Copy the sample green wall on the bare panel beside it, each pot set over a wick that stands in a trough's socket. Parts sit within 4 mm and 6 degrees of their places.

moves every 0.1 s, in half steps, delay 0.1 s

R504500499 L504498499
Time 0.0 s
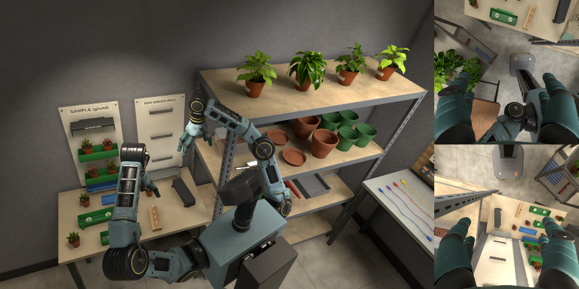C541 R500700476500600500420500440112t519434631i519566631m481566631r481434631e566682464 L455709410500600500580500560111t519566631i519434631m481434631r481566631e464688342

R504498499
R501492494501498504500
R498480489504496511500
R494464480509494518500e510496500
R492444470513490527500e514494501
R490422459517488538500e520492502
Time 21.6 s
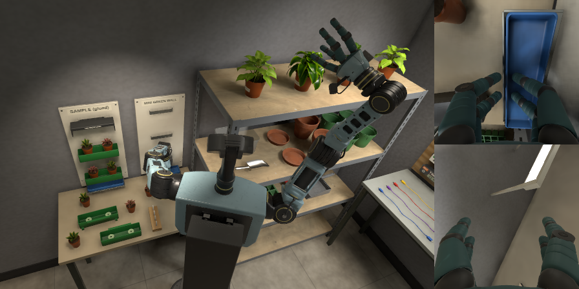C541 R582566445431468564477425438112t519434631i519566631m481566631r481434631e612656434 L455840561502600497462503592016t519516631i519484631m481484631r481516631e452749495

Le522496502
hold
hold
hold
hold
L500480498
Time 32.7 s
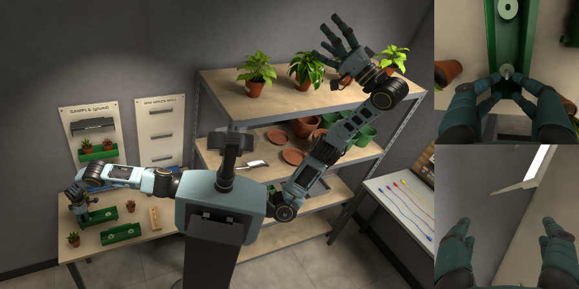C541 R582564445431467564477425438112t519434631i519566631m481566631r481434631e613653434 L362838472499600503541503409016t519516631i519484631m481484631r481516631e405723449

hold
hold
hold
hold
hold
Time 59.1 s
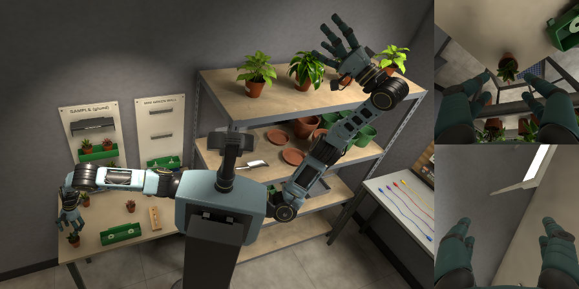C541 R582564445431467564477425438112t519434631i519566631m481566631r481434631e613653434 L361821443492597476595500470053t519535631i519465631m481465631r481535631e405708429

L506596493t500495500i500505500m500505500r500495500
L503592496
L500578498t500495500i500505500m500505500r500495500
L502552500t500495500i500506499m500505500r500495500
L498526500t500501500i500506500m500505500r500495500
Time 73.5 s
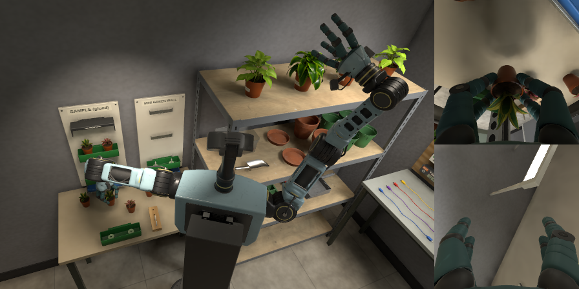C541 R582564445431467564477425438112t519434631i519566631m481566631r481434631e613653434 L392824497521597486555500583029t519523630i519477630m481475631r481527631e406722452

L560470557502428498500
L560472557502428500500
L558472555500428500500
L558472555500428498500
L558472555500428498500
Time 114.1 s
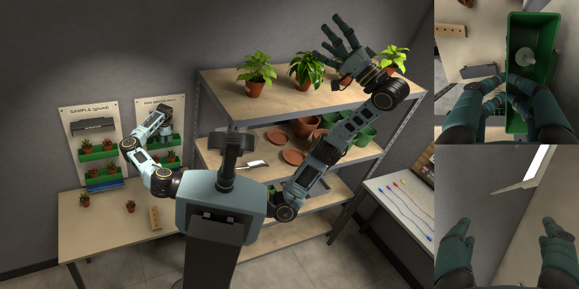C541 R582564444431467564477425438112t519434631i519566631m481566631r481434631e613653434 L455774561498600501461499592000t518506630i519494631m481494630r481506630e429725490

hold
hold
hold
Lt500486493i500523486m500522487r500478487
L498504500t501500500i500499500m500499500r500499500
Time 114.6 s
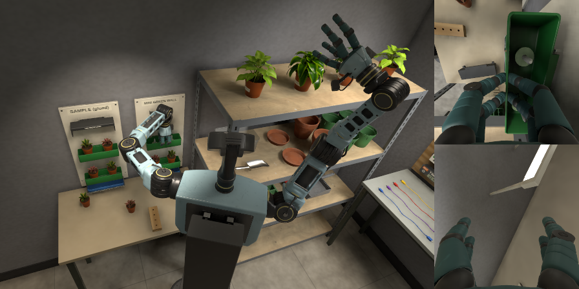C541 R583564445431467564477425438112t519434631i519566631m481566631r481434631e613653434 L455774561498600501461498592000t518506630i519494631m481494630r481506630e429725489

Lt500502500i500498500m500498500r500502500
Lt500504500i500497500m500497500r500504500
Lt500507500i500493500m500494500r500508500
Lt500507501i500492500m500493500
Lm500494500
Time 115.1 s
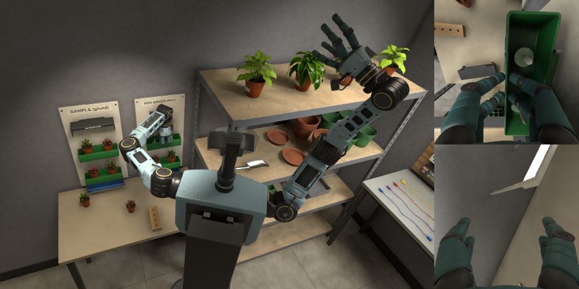C541 R582564445431467564477425438112t519434631i519566631m481566631r481434631e613653434 L455775562498600501461498592006t519511630i519489631m481489631r481510630e429726489

Li500497500m500497501
L503496496m500499500
Lr500501501
hold
hold
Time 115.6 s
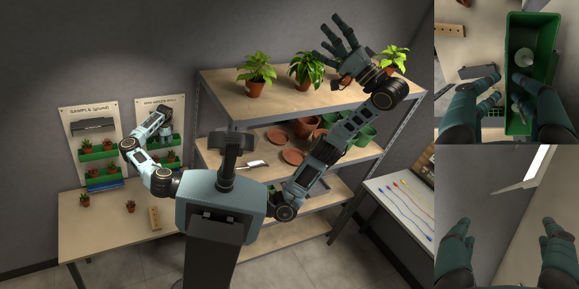C541 R582564445431467564477425438112t519434631i519566631m481566631r481434631e613653434 L455775561498600501461498592016t519516631i519483631m481484631r481515631e429725489

hold
R501502496
R501508494e498510502 Le500504502
R501516496e498518500 L501496496e502510502
R501526496e498528500 Le502516502
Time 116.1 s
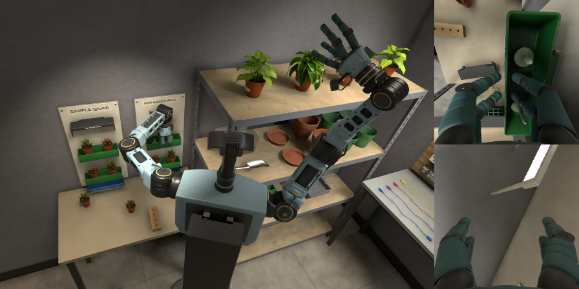C541 R582564445431467564477425438112t519434631i519566631m481566631r481434631e613653434 L455775562498600501461498592016t519516631i519483631m481484631r481516631e429725489

R501534496e498536500 Le501524504
R501542496e500544500 Le503528505
R501548496e500550500 Le505532505
R501552496e500554500 L500498498e505536507
R503556496e500556500 Le507536507
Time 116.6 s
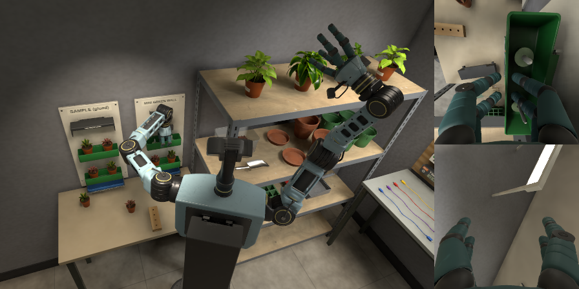C541 R582571445431467564477425438112t519434631i519566631m481566631r481434631e613660434 L455775561498600501461498592016t519516631i519483631m481484631r481516631e429730490

R503556496e500556500 Le507538507
R501554496e500556500 Le509536508
R501552496e500552500 Le509534508
R501548496e500548502 Le509530508
R501540496e500542502 L500500498e507526506
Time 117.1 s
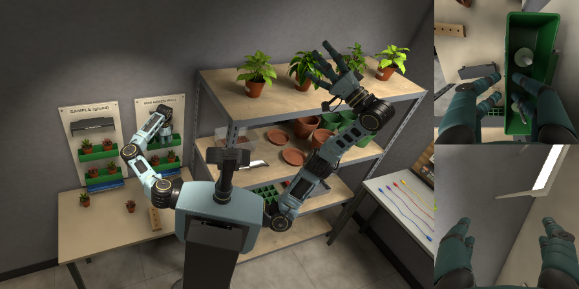C541 R582582445431467564477425438112t519434631i519566631m481566631r481434631e613671434 L455775561498600501461498592016t519516631i519483631m481484631r481516631e430737491

R501532496e500534502 Le507522506
R501524496e500524502
Re500516502 L501500496
hold
hold
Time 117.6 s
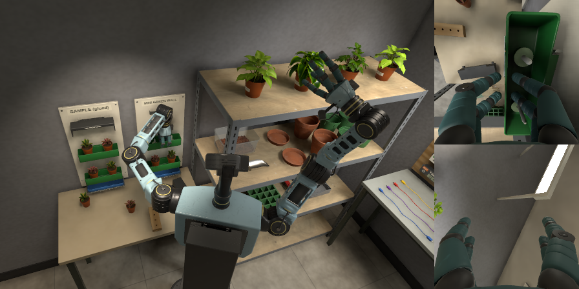C541 R582588445431467564477425438112t519434631i519566631m481566631r481434631e612677434 L455775562498600501461498592016t519516631i519483631m481484631r481516631e431741492

hold
L500478498
L499456496t500506500i500494500m500494500r500506500
L496440489500496500500t500518500i500483500m500482500r500518500e502472498
L491442476500492498500t500518500i500483500m500482500r500518500e486468487
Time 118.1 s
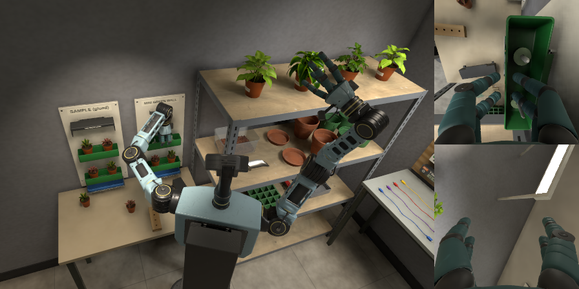C541 R582588445431467564477425438112t519434631i519566631m481566631r481434631e612678434 L455771561498600501461498592022t519519631i519481631m481481631r481519632e431740492

L476460448503486496500e453472460
L461484421503482495500e424488430
L450516396504476493500m500498500
L444542385502470490500
L442566382502466488500i500499500
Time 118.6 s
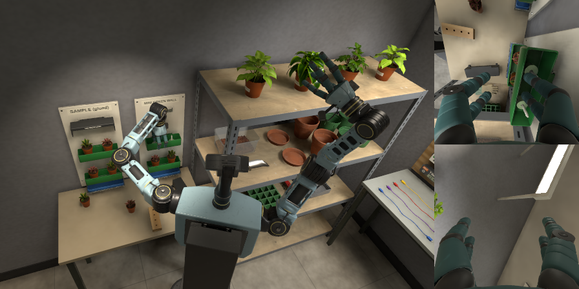C541 R582588445431467564477425438112t519434631i519566631m481566631r481434631e612678434 L449767550500600504451497587053t519535631i519466631m481465631r481535631e422736483

L443580387504462489500
L446594393504460489500
L449604400506458489500
L447610408506458489500
L446612412508458489500
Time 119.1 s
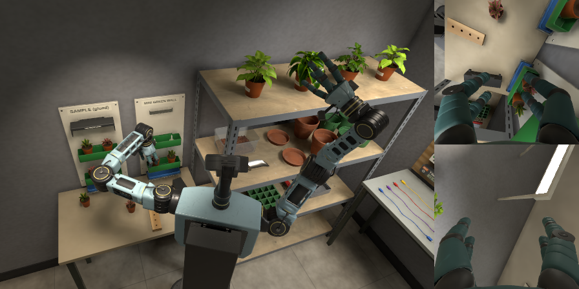C541 R582588445431468564477425438112t519434631i519566631m481566631r481434631e612678434 L438784529506599509430498571053t519535631i519465631m481465631r481535631e407740457

L444610411508458489500
L442610411510458490500
L442608411510460492500
L441606410510462492500
L441604410509464494500
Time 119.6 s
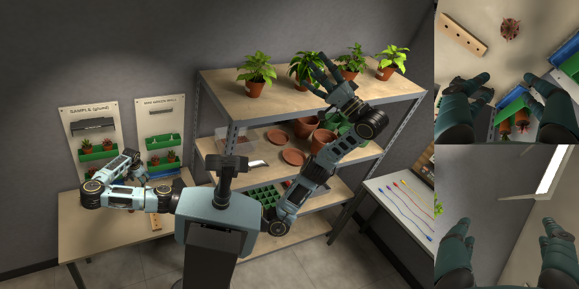C541 R582588445431468564477425438112t519434631i519566631m481566631r481434631e612678434 L427806513509598518413499549053t519535631i519465631m481465631r481535631e404736432

L442600411509468496500
L449588420507474497500e513486444
L460570435504482499500
L474544458502488498500
hold
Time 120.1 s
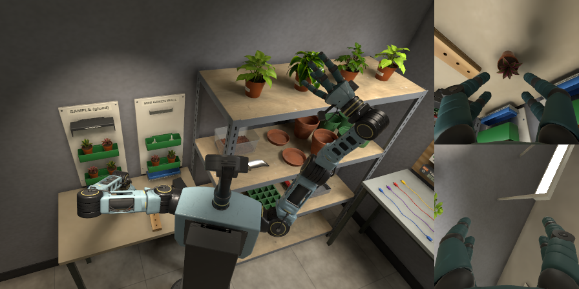C541 R582588445431467564477425438112t519434631i519566631m481566631r481434631e612678434 L417824498508597524405500532053t519535631i519465631m481465631r481535631e407732419

hold
hold
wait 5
L504500501
hold
hold
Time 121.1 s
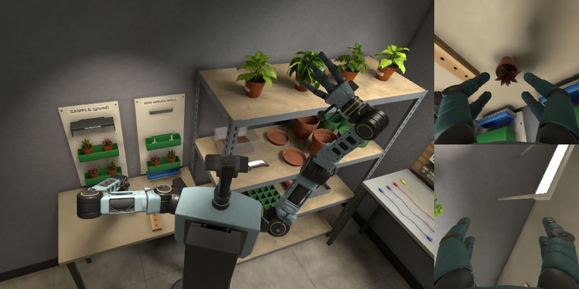C541 R582588445431467564477425438112t519434631i519566631m481566631r481434631e612678434 L416826496508597524405500530053t519535631i519465631m481465631r481535631e407732418

hold
hold
L501516504
L503534507
L504556509
L502568509
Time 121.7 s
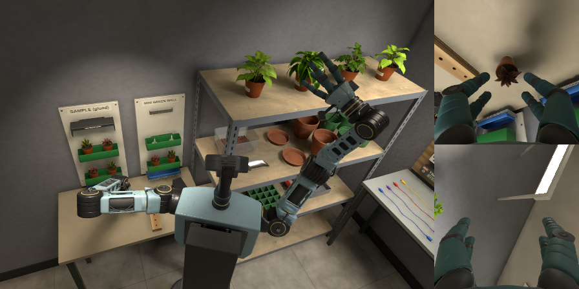C541 R582588445431467564477425438112t519434631i519566631m481566631r481434631e612678434 L416828497508597524405500530053t519535631i519465631m481465631r481535631e407733419

L503570507
L502562502
L502540500
L500520498502500502500
hold
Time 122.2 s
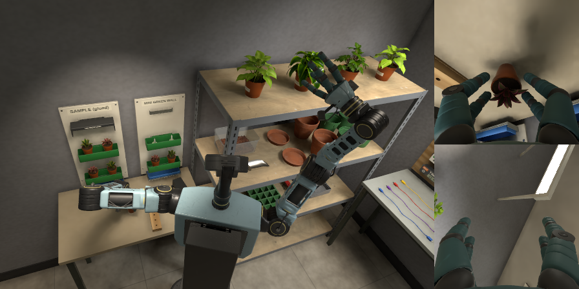C541 R582588445431468564477425438112t519434631i519566631m481566631r481434631e612678434 L417840498508597524405500530053t519535631i519465631m481465631r481535631e405736428

Lt500495500i500505500m500505500r500495500
L502500498
Lt500495500i500505500m500505500r500495500
Lt500495500i500505500m500505500r500494500
Lt500495500i500505500m500505500r500494500
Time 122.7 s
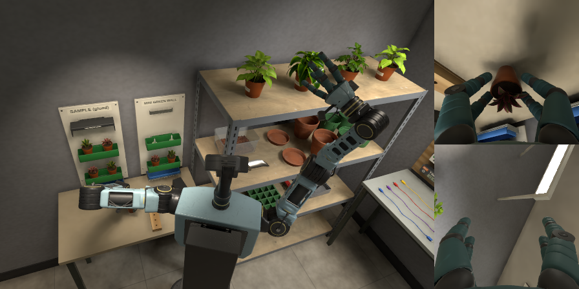C541 R582588445431467564477425438112t519434631i519566631m481566631r481434631e612678434 L417841498507597525405499530045t519530631i519469631m481469631r481531632e404736429

Lt500495500i500506500m500505500r500494500
Lt500495500i500506500m500499500r500499500
Lt500495500i500506500m500499500
Lt500498499i500505499m500505499r500494498
Lt500495499i500510497m500511498r500487497
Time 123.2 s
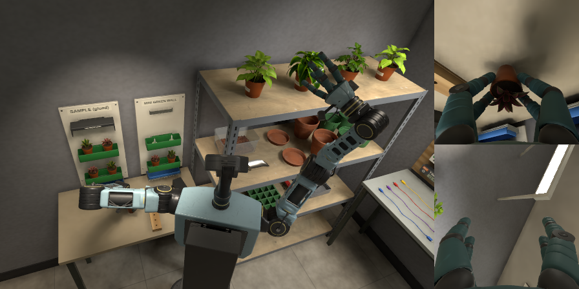C541 R582588445431467564477425438112t519434631i519566631m481566631r481434631e612678434 L417841498507597525405499530033t519524631i519475632m481472631r481527632e404736429

Lt500494498i500511496m500512497
Lt500493498i500512496m500512497r500487497
Li500512496
hold
Li500513496m500512497r500487496
Lt500493498
Lm500513497r500486496
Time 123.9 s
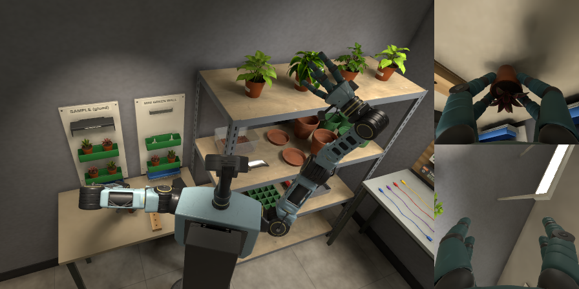C541 R582588445431467564477425438112t519434631i519566631m481566631r481434631e612678434 L417841498507597525405499530030t519523631i519476631m481474631r481525631e404736429

L500496498i500514496
L502488500
L504474503t500492498m500514497r500486496
L515456517500496500500i500515496r500485496
L526438532500492500500i500515495m500514496e501500486
L539418551500488500500t500491497i500516494m500515495r500484495
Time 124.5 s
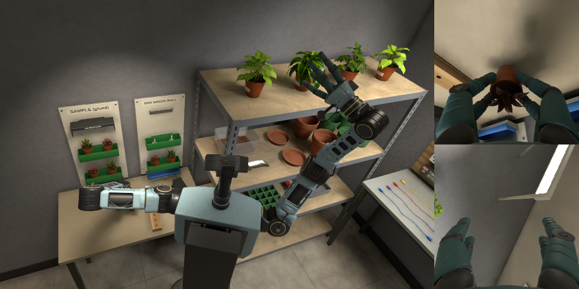C541 R582588445431467564477425438112t519434631i519566631m481566631r481434631e612678434 L418837499507597525404499529030t519523631i519476631m481474631r481524631e405735427

L550402565500484500500i500517494m500516495r500483495
L556392575500480500500
L560386577500476500500
L560382575500474500500
L560382575500474500500
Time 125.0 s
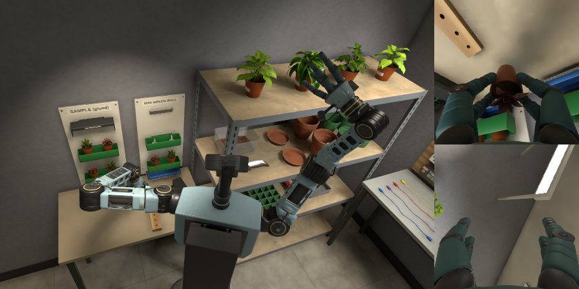C541 R582588445431467564477425438112t519434631i519566631m481566631r481434631e613678434 L427818512504597525401499517030t519523630i519477631m481475631r481524631e404736430

L559382573500472500500
L559380573502472498500
L559380571502470498500
L561378570502470500500
L560378567500470500500
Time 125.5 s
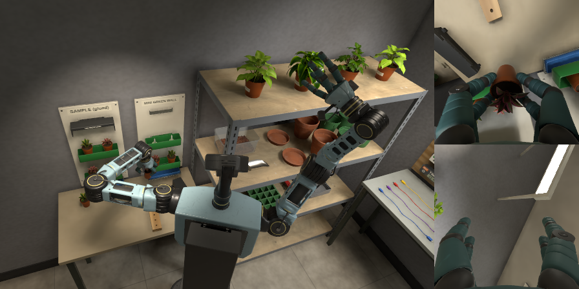C541 R582588445431467564477425438112t519434631i519566631m481566631r481434631e613678434 L438795527499597526400500498030t519523630i519477631m481475631r481524631e404739443

L560376567500472500500
L558376567500472500500
L555376570502472500500e548484614
Re500500498 L552384578502472500500e561474614
L549394591502474500500
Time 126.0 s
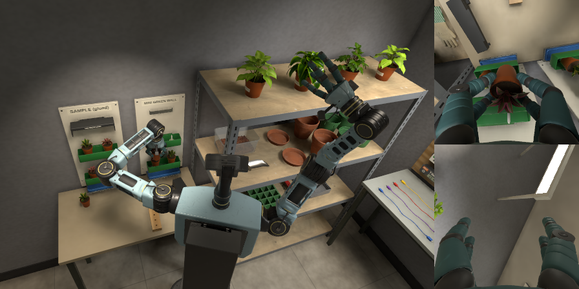C541 R582588445431467564477425438112t519434631i519566631m481566631r481434631e613678435 L448771541494597525402499478030t519523630i519477631m481475631r481524631e410739464

L546412607502476500500
L542428617502478500500
L534446607502482500500
L527462587502488502500
L517478557
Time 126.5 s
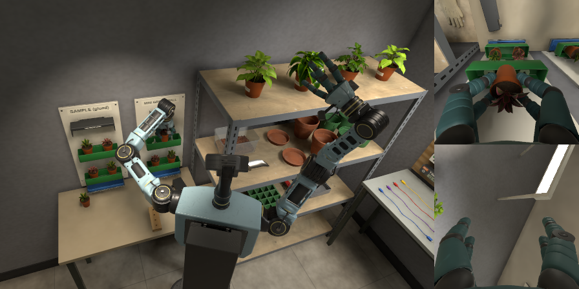C541 R582588445431467564477425438112t519434631i519566631m481566631r481434631e613678434 L456756562491597523407500464030t519523630i519477631m481475631r481524631e426733486

hold
hold
hold
hold
hold
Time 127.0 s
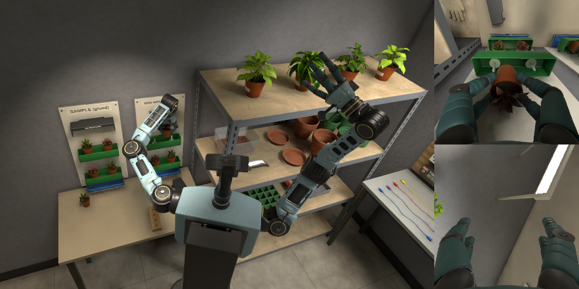C541 R582588445431467564477425438112t519434631i519566631m481566631r481434631e613678434 L458754568489597523407499462030t519523630i519477631m481475631r481524631e432731492

hold
hold
hold
L499498496
hold
hold
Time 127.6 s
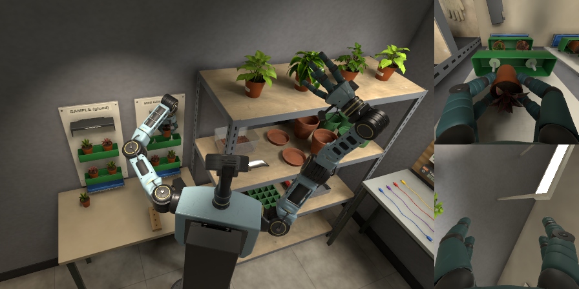C541 R582588445431467564477425438112t519434631i519566631m481566631r481434631e613678434 L458754568489597524407499462030t519523630i519477631m481475631r481524631e432731492

R501500496
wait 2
L515498507502498498500
L527500518504498499500
L537506528507498497500
L539512528506500499500
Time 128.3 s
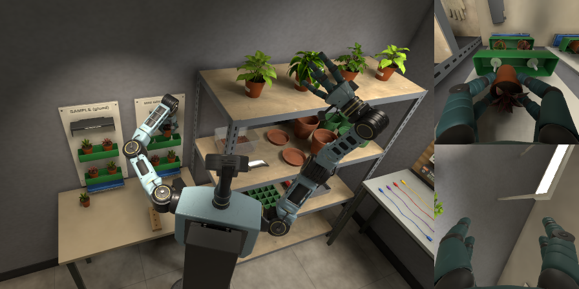C541 R582588445431467564477425438112t519434631i519566631m481566631r481434631e613678434 L459754569490596524408500461030t519523630i519477631m481475631r481524631e433731492

L531518520
L518524510
L506530501
L501534496502500498500
L502538492
